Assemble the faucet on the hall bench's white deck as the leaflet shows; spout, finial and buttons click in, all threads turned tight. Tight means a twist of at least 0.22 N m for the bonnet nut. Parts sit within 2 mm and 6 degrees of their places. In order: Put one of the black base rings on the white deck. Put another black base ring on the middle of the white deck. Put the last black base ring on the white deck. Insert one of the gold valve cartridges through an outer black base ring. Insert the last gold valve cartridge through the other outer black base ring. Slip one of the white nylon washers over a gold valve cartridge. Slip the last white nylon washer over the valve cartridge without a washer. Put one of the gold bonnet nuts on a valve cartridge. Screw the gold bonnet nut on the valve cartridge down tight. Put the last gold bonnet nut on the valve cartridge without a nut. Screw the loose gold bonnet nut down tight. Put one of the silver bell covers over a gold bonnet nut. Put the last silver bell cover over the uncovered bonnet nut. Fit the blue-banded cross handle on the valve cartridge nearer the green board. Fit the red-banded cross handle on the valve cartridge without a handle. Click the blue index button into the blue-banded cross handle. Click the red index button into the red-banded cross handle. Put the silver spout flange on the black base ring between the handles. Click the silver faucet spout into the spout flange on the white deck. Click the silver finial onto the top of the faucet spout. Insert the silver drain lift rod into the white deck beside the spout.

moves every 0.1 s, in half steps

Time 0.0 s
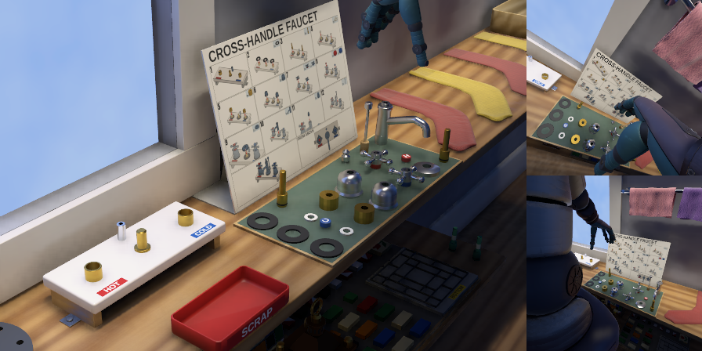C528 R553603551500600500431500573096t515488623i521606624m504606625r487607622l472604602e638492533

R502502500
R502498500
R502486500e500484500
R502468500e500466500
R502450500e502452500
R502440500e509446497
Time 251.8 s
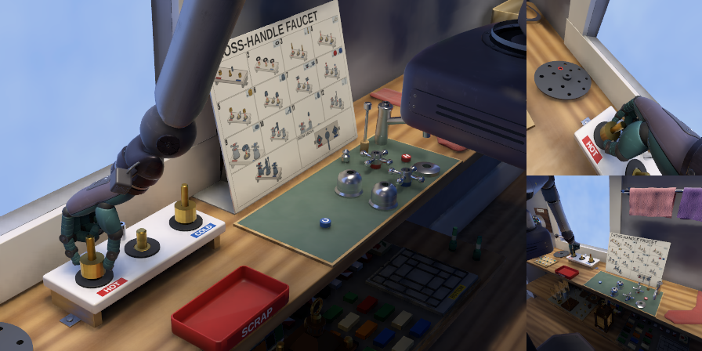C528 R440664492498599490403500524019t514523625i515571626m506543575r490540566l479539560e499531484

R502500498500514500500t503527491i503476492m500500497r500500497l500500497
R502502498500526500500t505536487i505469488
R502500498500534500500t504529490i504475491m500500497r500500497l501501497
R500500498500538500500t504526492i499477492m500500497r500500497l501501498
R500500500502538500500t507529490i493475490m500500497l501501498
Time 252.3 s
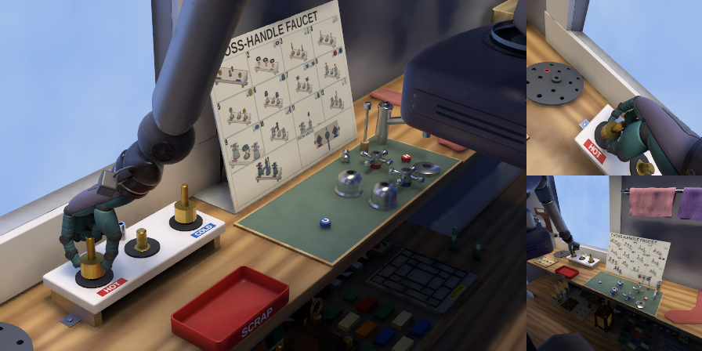C528 R440664491496599490409501542015t511526624i521568625m506543571r490540562l479540556e499532472

R502500502502540500500t510533487i499471488m500500497r500500497l500500498
R504500503502540500500t510537485i502468486m500500497r500500497l500500498
R504498503502540500500t510538483i503466485m500500497l500500498
R504498503502540500500r500501497l500501498
R504498503504540501500m500500497l500501498
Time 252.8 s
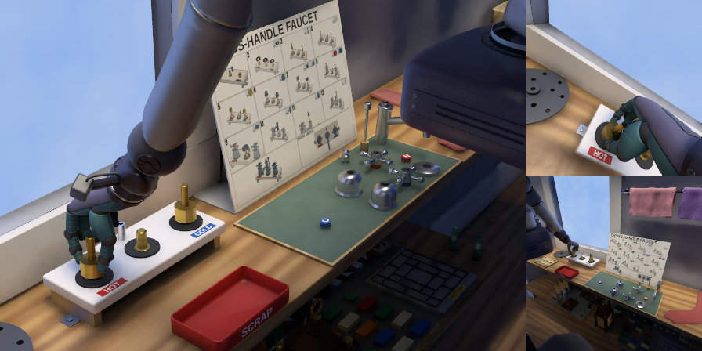C528 R440664491493599491425501566015t512526624i519568625m506544569r490540558l479541553e502537453

R504498503504540499500
R504498503504540499500t511538483r500501499l500501499
R506498501502540498500
R506498501502540498500t513538483m501500497r499502499
R506498501502534498500
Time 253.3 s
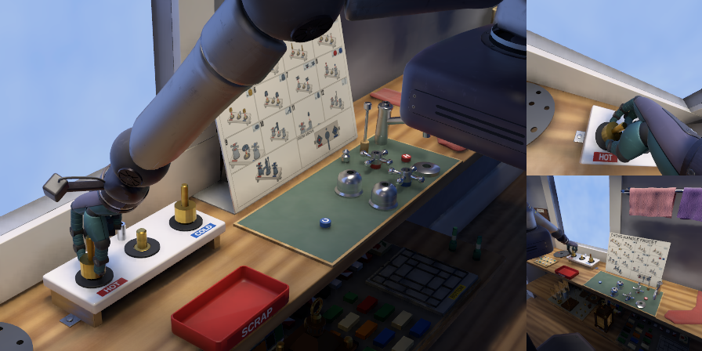C528 R439664491491599493447501585016t511526624i519567625m506545568r490542556l478542551e509550433

R506498501504526499500t514539483
R506498501504520499500
R506498501505518497500t515539483m500500497
R506498501503516496500
R502498498502514498500
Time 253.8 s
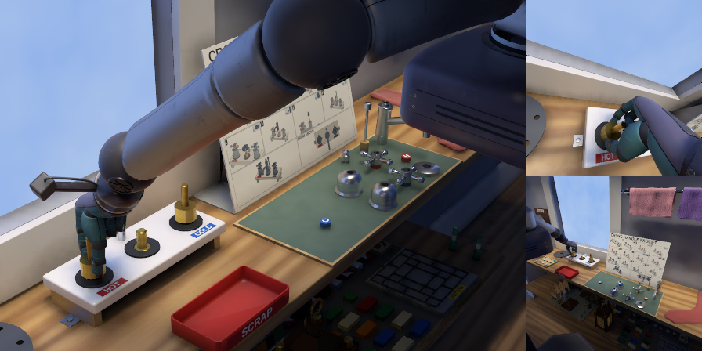C528 R440664492490599495460501592016t512526624i518568625m506546566r490543556l478542551e514559427

R502498500502514498500t515539483m500500498
R502498498502514498500
R502498498500516500500
R502498498500516500500t516539482m500499498
R502500500500498500500
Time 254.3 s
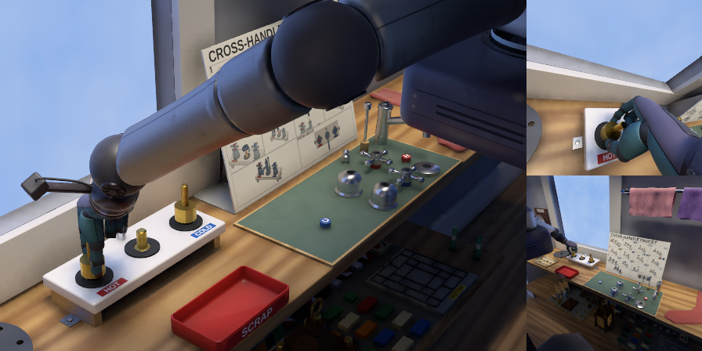C528 R440664492490599497469500595016t512526624i518568625m506546564r490543556l478542551e516563425

hold
hold
Rt517539482i503466485
hold
Rt513528490i501474491
Rt504509498i500492498
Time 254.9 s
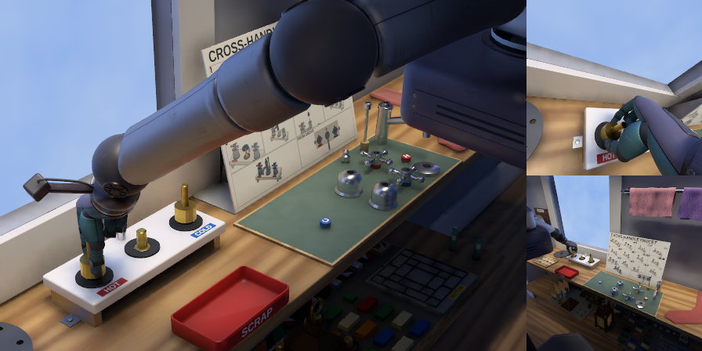C528 R440664492490599497465500594017t513526624i516569625m506545563r490543556l478542551e515562426

Rt500499500i502501500
Rt500497500i502503500
Rt501494500i501505500m500500501
Rt502491500i499507500m500500502r500497503l500500503
Rt502494500i498506500m500498508r500498506l501498505
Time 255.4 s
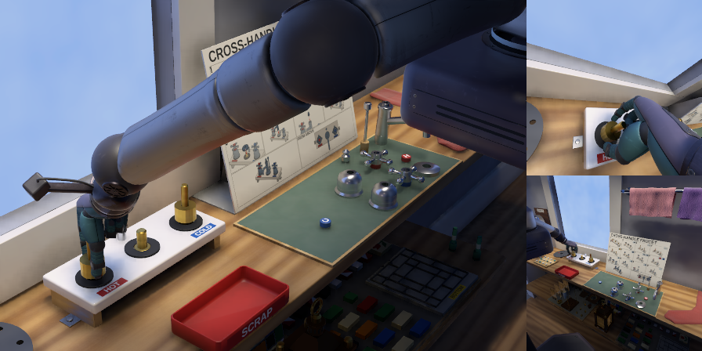C528 R440664491490599496466500594026t513520624i518575625m506545563r490542557l478542551e515562426

Rt502498500i498500500m500498511r500499505l501497506
Ri498498500m500500509r500500503l500499503
Rt501501500m500502509r500500502l500500502
Rm500501507r500500502l500500502
Rm500500506r500500502
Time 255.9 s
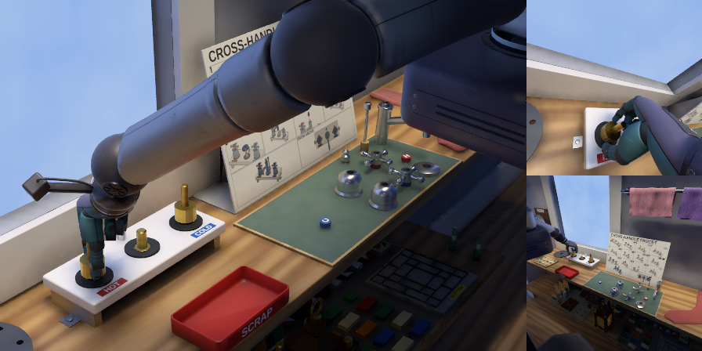C528 R440664491490599497466500594027t515518624i515576625m506544578r490540563l478540558e515562426

Rm500500503r500500502
Rr500500502l501500501
Rm500501500r500500502
Rt500499500i500502500l501499501
R502500500t500494500i500507500m500501499
R502496500m499500498
R502490500
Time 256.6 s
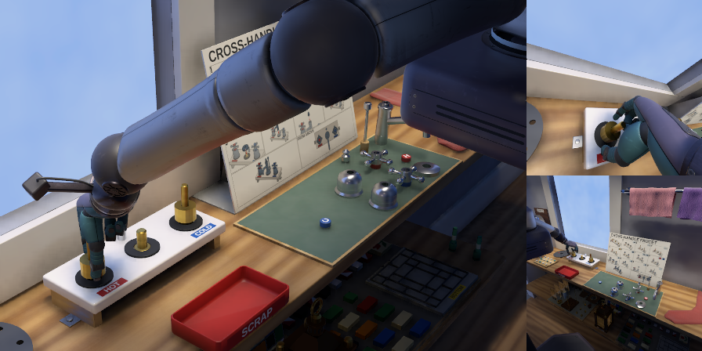C528 R440664491490599497466500594036t515513624i515582625m506545578r490540566l479539560e515562426

R502480500
R504462503m500499498
R507444507m500499498
R521436520m501499497
R539438533
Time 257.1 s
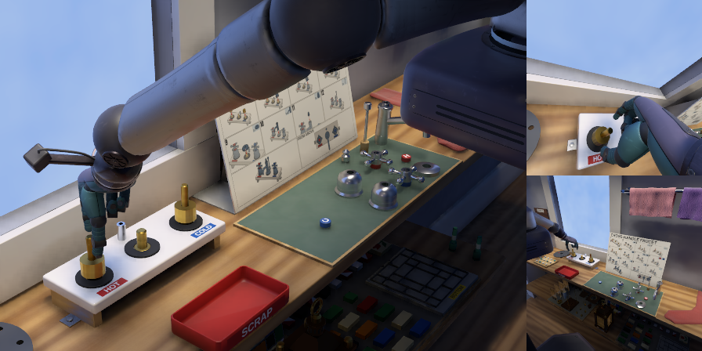C528 R442653493490599496466500594037t515511624i515582625m506544575r490540566l479539560e515553425

R563450552
R582464570
R594480584500500502500
R601492589
R603504589
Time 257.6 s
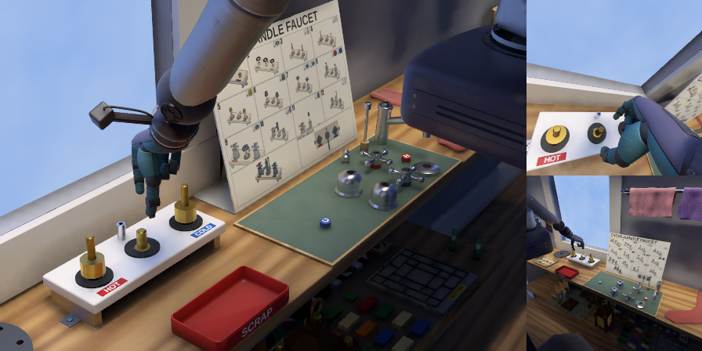C528 R461647510489599496466500594037t515511624i515582625m506544574r490540566l479539560e510532435

R605510589
R604516587
R604518587
R602520587
R602520587
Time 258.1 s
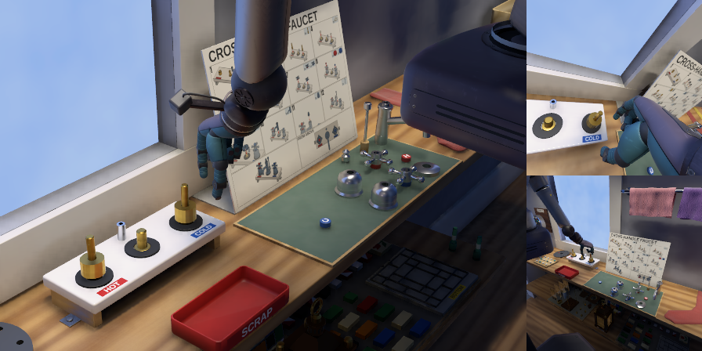C528 R481650527489599497466499594037t515511624i515582625m506544574r490540566l479539560e503519469

R602522587498500502500
R604522587
R604522587
R604522587e522524629
R602522587e529528622
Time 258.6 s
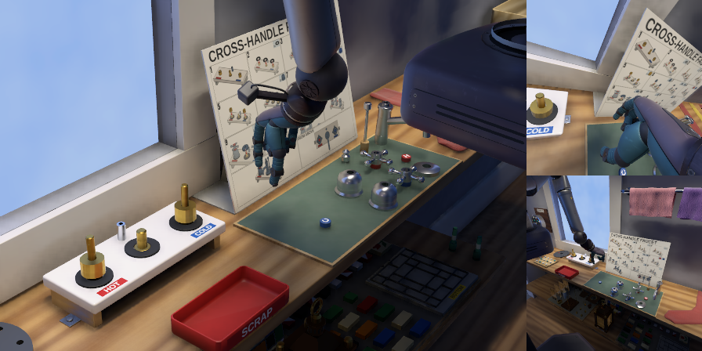C528 R506655548488599496466500594037t515511624i515582625m506544574r490540566l479539560e505521501

R604524587e536532619
R604524587500500502500e544530618
R604522587e553532614
R602522585e558532606
R598524582e563534599
